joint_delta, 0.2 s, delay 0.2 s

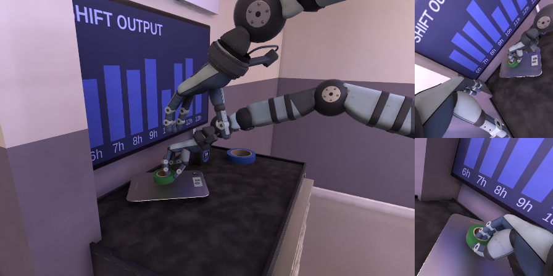R joints 109 7 16 47 -19 -19 -1, 738 -82 54, 9 46 -88, 96 21 20, 10, tips 13 26 104, 19 47 105, 5 49 105, -9 36 47. L joints 149 10 52 85 58 -24 -15, 556 77 245, 0 0 -100, -100 0 0, 81, tips 13 10 103, 18 -89 104, 3 -89 105, -11 -90 102. Torso joints 745. Camera 352 440 357, 44 -85 -29, -88 -47 2

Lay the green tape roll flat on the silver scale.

R503499500505501504500490t502516495i499492496m500494497r500500501
